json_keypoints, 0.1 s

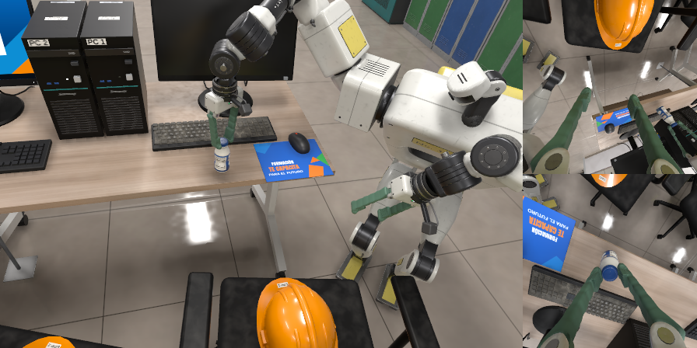R 485 -573 146, 1 -2 -100, 98 -18 1, 31. L 455 -124 110, -5 -50 -87, 56 -73 39, 75. Camera 1159 -101 803, -65 -32 -69, -52 85 9
{"right": {"points": [484.1, -570.6, 265.9, 459.9, -567.9, 145.6, 510.4, -577.2, 146.2]}, "left": {"points": [461.7, -64.3, 214.3, 481.8, -159.0, 128.8, 428.6, -88.9, 91.9]}}

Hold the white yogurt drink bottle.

{"right": {"points": [464.0, -526.1, 267.9, 454.3, -525.2, 147.9, 474.2, -527.1, 147.9]}, "left": {"points": [456.9, -101.2, 187.4, 480.7, -206.1, 118.1, 415.4, -159.4, 81.3]}}
